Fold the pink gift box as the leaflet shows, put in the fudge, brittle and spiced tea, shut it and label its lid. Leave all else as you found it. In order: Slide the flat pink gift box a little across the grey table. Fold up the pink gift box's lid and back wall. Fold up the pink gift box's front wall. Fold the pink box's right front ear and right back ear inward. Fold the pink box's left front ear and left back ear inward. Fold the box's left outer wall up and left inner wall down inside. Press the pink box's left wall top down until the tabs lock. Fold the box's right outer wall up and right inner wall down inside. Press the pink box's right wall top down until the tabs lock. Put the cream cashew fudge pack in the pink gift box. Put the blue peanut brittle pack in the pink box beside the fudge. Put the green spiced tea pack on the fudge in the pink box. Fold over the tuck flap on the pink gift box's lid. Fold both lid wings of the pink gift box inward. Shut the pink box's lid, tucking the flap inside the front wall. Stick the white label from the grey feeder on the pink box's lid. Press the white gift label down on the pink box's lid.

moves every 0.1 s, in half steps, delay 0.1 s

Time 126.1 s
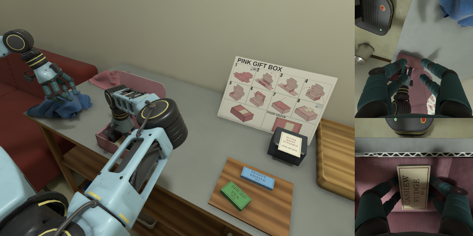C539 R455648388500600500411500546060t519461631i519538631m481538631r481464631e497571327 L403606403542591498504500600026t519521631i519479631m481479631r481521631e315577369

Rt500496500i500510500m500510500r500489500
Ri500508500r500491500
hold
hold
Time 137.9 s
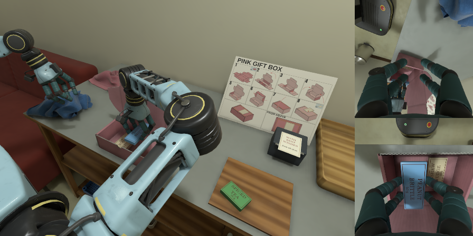C539 R472625379500600500411500546039t519472631i519528631m481527631r481472631e512559314 L403606403542591498504500600026t519521631i519479631m481479631r481521631e315577368

R502560501e497524513
R502578501e495530515
R502576501
R501570498
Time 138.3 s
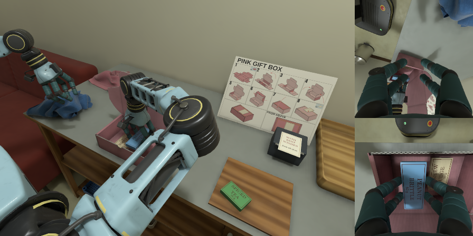C539 R472636379500600499411500546039t519472631i519527631m481527631r481472631e511563317 L403606403542591498504500600026t519521631i519479631m481479631r481521631e315577368

R501562498
R501548498
R501534498t500509498i500485496m500485496r500515496
R501520496t500503500i500495499m500495499r500505499
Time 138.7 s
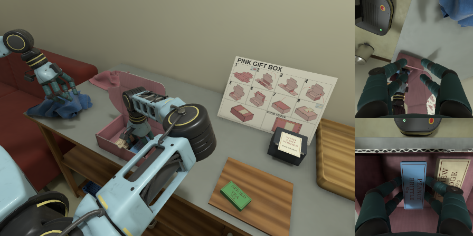C539 R472647380500600499411500546039t519472631i519527631m481527631r481472631e511569318 L403606403542591499504500600026t519521631i519479631m481479631r481521631e315577368

Rt500499500i500501500m500501500r500499500
Rt500497500i500503500m500503500r500497500
Rt500495500i500505500m500505500r500495500
Rt500491500i500508500m500509500r500492500
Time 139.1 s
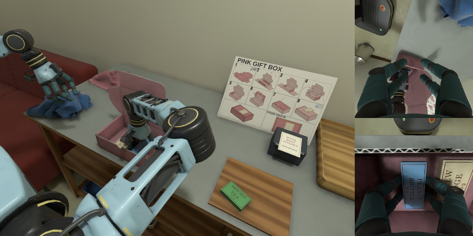C539 R472648380500600500411500546044t519470631i519530631m481530631r481470631e511569318 L403606403542591499504500600026t519521631i519479631m481479631r481521631e315577368

Rt500491500i500509500m500509500r500491500
Rt500492500i500508500m500509500r500492500
Rt500497500i500506500r500494500
Rt500501500i500505500m500505500
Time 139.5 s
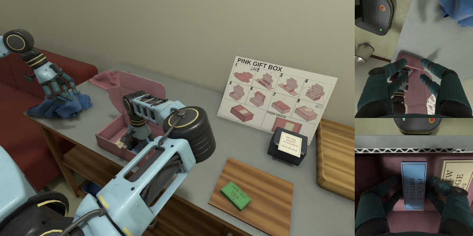C539 R472648380500600500411500546061t519460631i519538631m481538631r481462631e511569318 L403606403542591498504500600026t519521631i519479631m481479631r481521631e315577369

Ri500497500m500497500r500503500
Rt500507500i500489500m500488500r500511500
Rt500511499i500481498m500480498r500519498
Rt500513498i500481497m500480497r500520497
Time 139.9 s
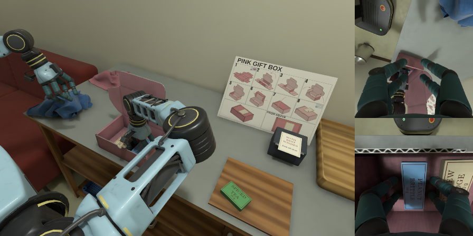C539 R472648380500600500411500546054t519464631i519534631m481534631r481465631e511569318 L403606403542591498504500600026t519521631i519479631m481479631r481521631e315577368

Rt500497500i500506500m500506500r500494500
Rt500493501i500512501m500511501r500490501
Rt500492501i500513501m500513501r500489501
Rt500497501i500507501m500511501r500491501
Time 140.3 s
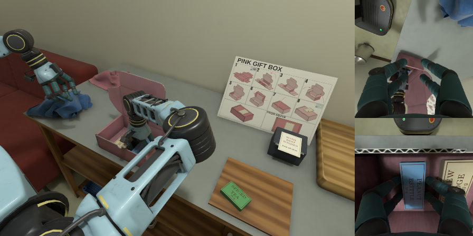C539 R472648380500600500411500546054t519464631i519535631m481534631r481465631e511569318 L403606403542591498504500600026t519521631i519479631m481479631r481521631e315577368

Ri500502500r500494500
Rt500501500i500499500
R501496498r500499500
R500472500m500501500r500503500
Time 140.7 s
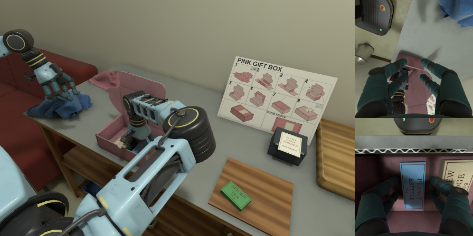C539 R472648380500600500411500546060t519463631i519538631m481541631r481459631e511569318 L403606403542591498504500600026t519521631i519479631m481479631r481521631e315577369

R500440500i500499500r500504500e500472494
R501408498m500497500e499454489
R498388493m500496500
R491380477
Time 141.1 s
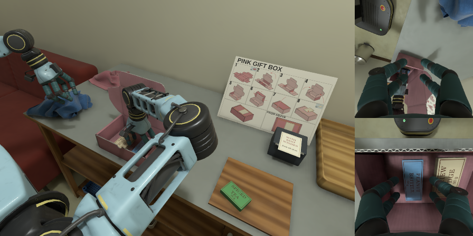C539 R472637380500600500411500546058t519463631i519538631m481540631r481462631e512562316 L403606403542591498504500600026t519521631i519479631m481479631r481521631e315577368

R488386456
R516420429e536458446
R551456412500504500500t500497500i500502500m500502500r500497500e558474423
R583484418497526500500e562488416
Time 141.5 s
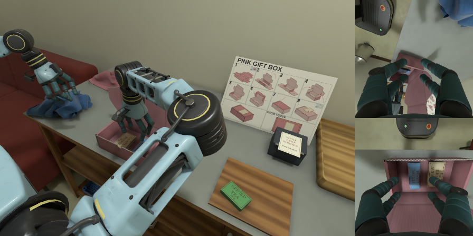C539 R472619371500600501411500546058t519463631i519538631m481538631r481463631e518554306 L403606403543590498504500600026t519521631i519479631m481479631r481521631e315577368

R596498437497552500500e554500422
R600504451497570500500r500499500e546504428
R600506457497576500500i500501500e541510430
R600506457498578499500e536510431
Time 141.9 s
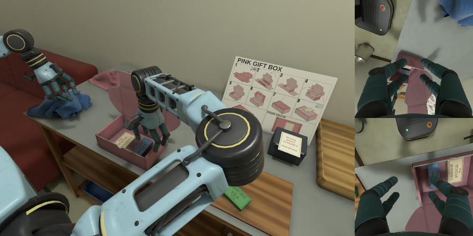C539 R489618360500600501430499572063t519460631i519539631m481540631r481460631e527554291 L403606403542591498504500600026t519521631i519479631m481479631r481521631e315577368

R600506457498578499500e530512431
R599504455498576499500e526514433
R599506455498576499500e523516433
R600506457498576499500e519518438
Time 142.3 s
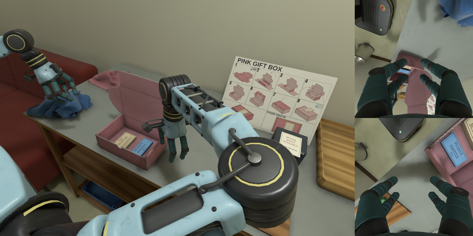C539 R507619352500600500472500596063t519460631i519540631m481540631r481460631e532557278 L403606403542591498504500600026t519521631i519479631m481479631r481521631e315577368

R600506457498576499500e517520441
R600504457498576499500e513520445
R600504457498576499500e510520448
R599506455498578499500
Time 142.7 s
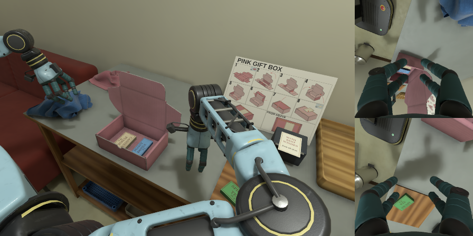C539 R526620344499600500519500598063t519460631i519540631m481540631r481460631e535561267 L403606403542591498504500600026t519521631i519479631m481479631r481521631e315577368

R599508455500576497500
R596518459500570497500
R592530460500560497500
R585548462498550499500
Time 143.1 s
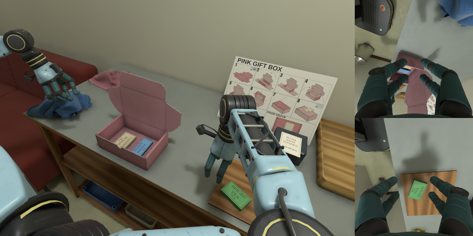C539 R543622337499600500561500579063t519460631i519540631m481540631r481460631e536565260 L403606403542591498504500600026t519521631i519479631m481479631r481521631e315577368

R577558466498540499500
R551546475500524497500
R525524487
hold
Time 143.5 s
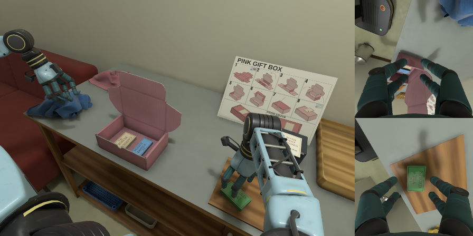C539 R555631331499600500577501564063t519460631i519540631m481540631r481460631e536569257 L404606403542591499504500600026t519521631i519479631m481479631r481521631e315577368

hold
R498498499500500500500
hold
hold
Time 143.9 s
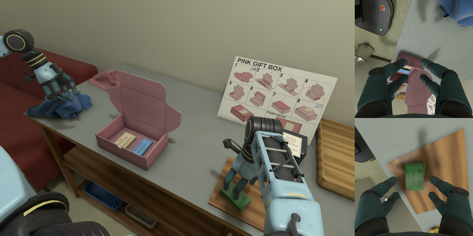C539 R556631331500600500577500563063t519460631i519540631m481540631r481460631e536569257 L403606403542591499504500600026t519521631i519479631m481479631r481521631e315576368

hold
hold
R496498499
hold
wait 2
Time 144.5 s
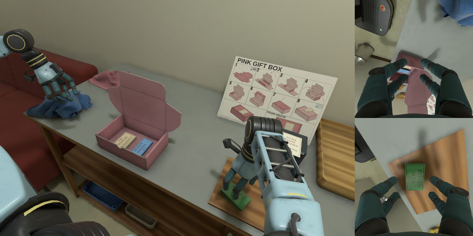C539 R555631331500600500577500563063t519460631i519540631m481540631r481460631e536569257 L403606403542591499504500600026t519521631i519479631m481479631r481521631e315576368

R500528500500502500500e503518505
R504556501500504500500
R504568501
R501562498
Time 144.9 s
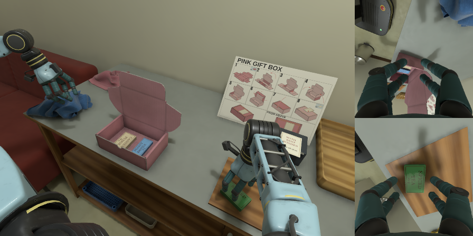C539 R556637332500600499578501562063t519460631i519540631m481540631r481460631e537572259 L403606403542591499504500600026t519521631i519479631m481479631r481521631e315576368

R498548499
R498536496
R498520499
hold
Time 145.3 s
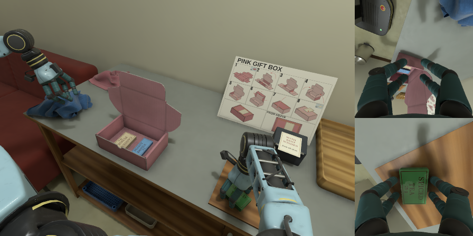C539 R556646332500600499578500562063t519460631i519540631m481540631r481460631e537574260 L403606403542591499504500600026t519521631i519479631m481479631r481521631e315576368

hold
Rt500505500i500495500m500496500r500505500
hold
Rt500505500i500495500m500495500r500505500
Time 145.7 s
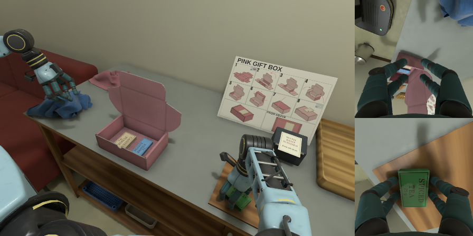C539 R556647332500600500578500562059t519463631i519538631m481539632r481462631e537574260 L403606403542591499504500600026t519521631i519479631m481479631r481521631e315576368

Rt500505500i500495500m500495500r500505500
Rt500505500i500495500m500495500r500505500
Rt500500499i500499500m500495500r500505500
Rt500503499i500496499m500496499r500504499
Rt500508499i500487498m500488498r500511498
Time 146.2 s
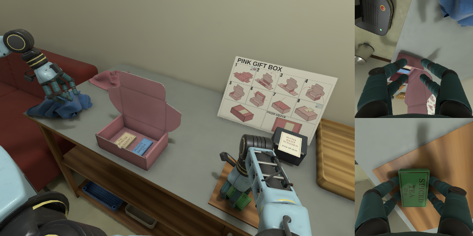C539 R556647332500600500578500562052t519466631i519535631m481535632r481466631e537574260 L403606403542591499504500600026t519521631i519479631m481479631r481521631e315576368

Rt500514498i500480496m500480496r500519496
Rt500514497i500478495m500479495r500521495
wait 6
R500474497
R500446497
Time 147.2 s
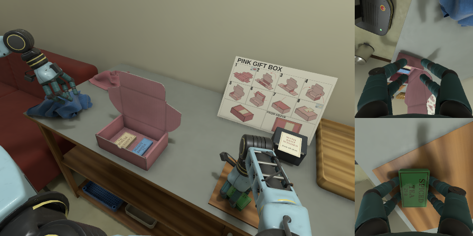C539 R556647332500600500578500562049t519468630i519533631m481533631r481468631e537574259 L403606403542591499504500600026t519521631i519479631m481479631r481521631e315576368

R498416499
R498398499
R498386499e496470499
R493390502500496500500
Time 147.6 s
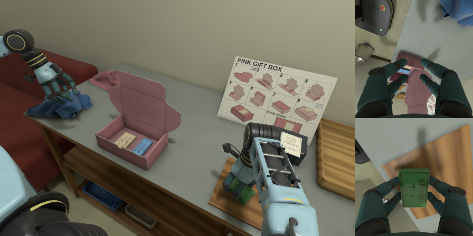C539 R556631332500600500578500562048t519468630i519533631m481533631r481468631e537571257 L403606403542591499504500600026t519521631i519479631m481479631r481521631e315576368

R464422514500476500500
R431460525500454500500
R410488534497438500500
R403496536497432500500
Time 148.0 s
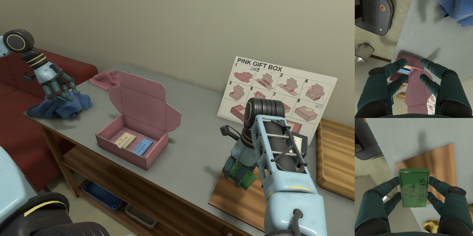C539 R549619335500600501566499575048t519468630i519533631m481533631r481468631e536567260 L403606403542591499504500600026t519521631i519479631m481479631r481521631e315577369

R402498537499432502500e497480540
R401496539502432501500
R402496537502432501500
R402496537502432501500
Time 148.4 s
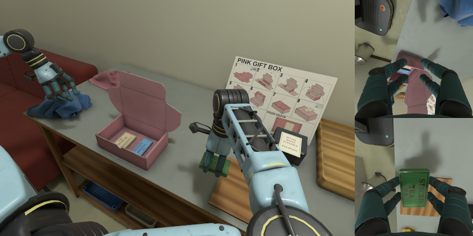C539 R531618342501600500528500596048t519468630i519533631m481533631r481468631e536564267 L403606403542591499504500600026t519521631i519479631m481479631r481521631e315577369

R402498537500432503500
R402498537499432502500e486480562
R402498537500432500500e482478564
R402496537502432501500e479480564
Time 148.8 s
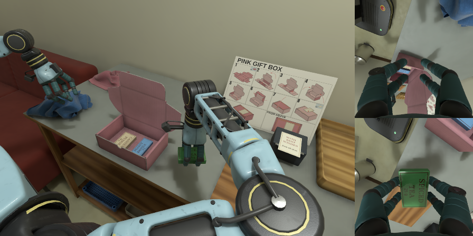C539 R514618350501600499486501599048t519468630i519533631m481533631r481468631e534560278 L403606403542591499504500600026t519521631i519479631m481479631r481521631e315577369

R402496537502432501500e477486567
R402496537500432503500e473490572
R402498537500432503500e467488572
R402498540502434501500
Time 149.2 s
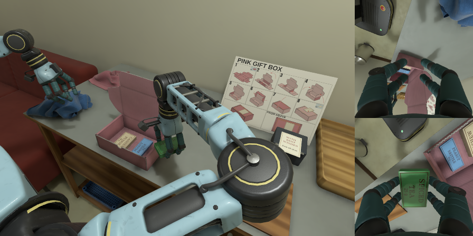C539 R496617357501600499445501584048t519468630i519533631m481533631r481468631e529558291 L403606403542591499504500600026t519521631i519479631m481479631r481521631e315577369

R400500546502444501500
R397502556502456501500
R396504566502468501500
R395508573502474501500e419504591
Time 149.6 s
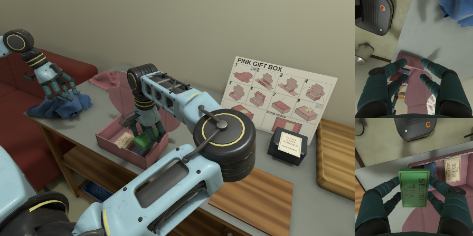C539 R478618367501600499421501561048t519468630i519533631m481533631r481468631e519557307 L403606403542591499504500600026t519521631i519479631m481479631r481521631e315577369

R392510576502478501500e409508588
R398512576503480503500e405514580
R425524570503484503500
R458538559504490501500
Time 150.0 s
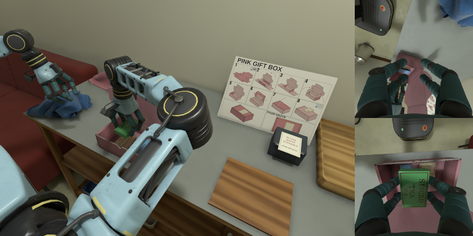C539 R459620381500600498413501549048t519468630i519533631m481533631r481468631e503560322 L403606403542591499504500600026t519521631i519479631m481479631r481521631e315577369

R484532537
R497516516
hold
hold
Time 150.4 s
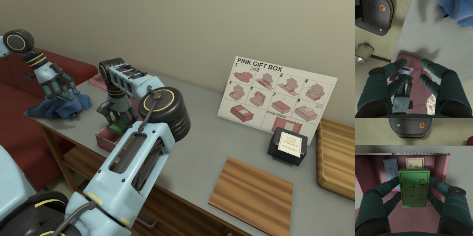C539 R455625388500600500411500546048t519468630i519533631m481533631r481468631e499563325 L403606403542591498504500600026t519521631i519479631m481479631r481521631e315577369

hold
hold
hold
R504500498
hold
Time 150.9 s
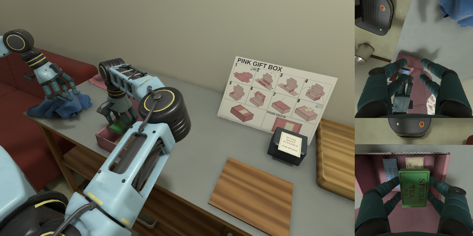C539 R455625388500600500411500546048t519468630i519533631m481533631r481468631e499563325 L403606403542591498504500600026t519521631i519479631m481479631r481521631e315577368

hold
hold
R501532496
R502564494
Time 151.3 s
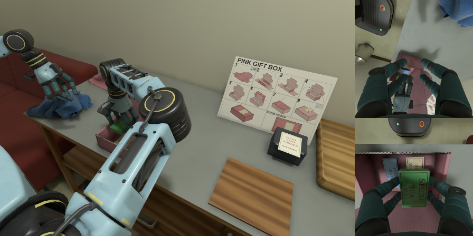C539 R455625388500600500411500546048t519468630i519533631m481533631r481468631e499564325 L403606403542591498504500600026t519521631i519479631m481479631r481521631e315577368

R504582495e501536508
R503578497e499534507
R501560496e496526507
R500542494t500509499i500484497m500484497r500515497
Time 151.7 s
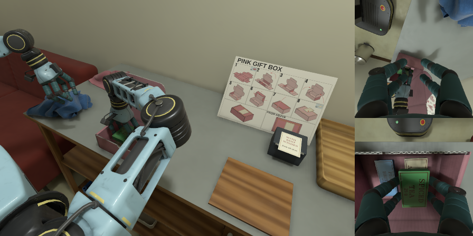C539 R456639388500600500411500546048t519468630i519533631m481533631r481468631e499570326 L403606403542591498504500600026t519521631i519479631m481479631r481521631e315576368

R501522496t500503499i500495499m500495499r500505499
Rt500499500i500501500m500501500r500499500
Rt500497500i500503500m500503500r500497500
Rt500495500i500505500m500505500r500495500
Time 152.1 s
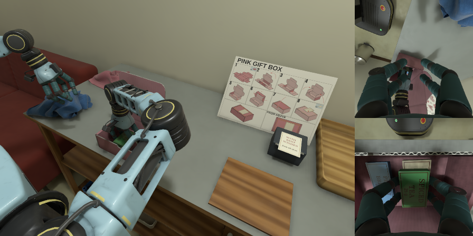C539 R456644387500600500411500546052t519467630i519535631m481535631r481467631e499571326 L403606403542591498504500600026t519521631i519479631m481479631r481521631e315576368

Rt500491500i500509500m500509500r500490500
Ri500506500m500506500r500492500
Rt500496500r500495500
hold
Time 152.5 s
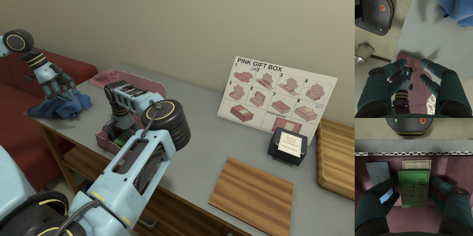C539 R456644387500600500411500546067t519458631i519542631m481542631r481458631e499571326 L403606403542591498504500600026t519521631i519479631m481479631r481521631e315576368

hold
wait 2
R501470498
R502438501
R501406498
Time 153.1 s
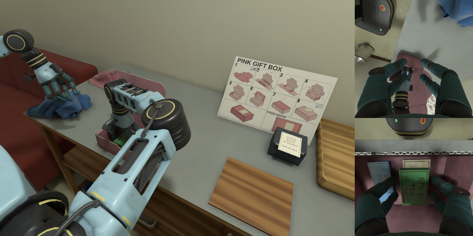C539 R456639388500600500411500546068t519458631i519542631m481542631r481458631e499569326 L403606403542591498504500600026t519521631i519479631m481479631r481521631e315576368

R501392490e499448489
R503396466
R512414439
R548446423
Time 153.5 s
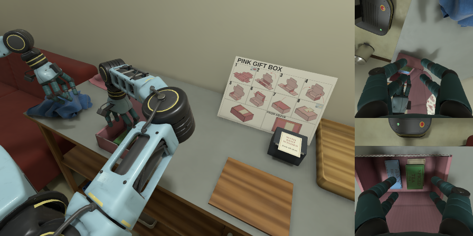C539 R456621383500600501411500546068t519458631i519542631m481542631r481458631e503560321 L403606403543591498504500600026t519521631i519479631m481479631r481521631e315577368

R586474415e587484429
R610492415497500500500e593494416
R609498419e583498413
R575498443
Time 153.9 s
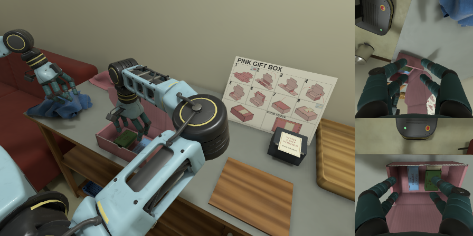C539 R473617368500600501411499546068t519458631i519542631m481542631r481458631e519557306 L403606403542591498504500600026t519521631i519479631m481479631r481521631e315577368

R536500470
hold
hold
hold
